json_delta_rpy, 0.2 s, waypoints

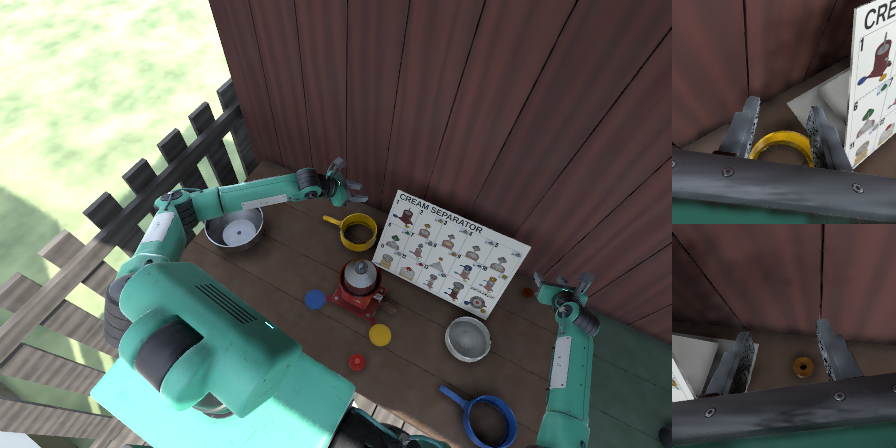R 769 -487 181, 78 26 -58, 31 -95 -2, 56. L 737 133 230, 62 -54 -57, -66 -75 0, 43. Base. Camera 66 -189 1227, 45 28 -85, 51 -86 -2

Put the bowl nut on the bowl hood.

{"right": {"position": {"x": 1.7, "y": -0.8, "z": -54.7}, "rotation": {"roll": -0.3, "pitch": -0.3, "yaw": -3.5}}, "left": {"position": {"x": 0.0, "y": 0.1, "z": 0.0}}, "base": {"forward": 0.0, "left": -0.2, "turn_left": 0.0}}
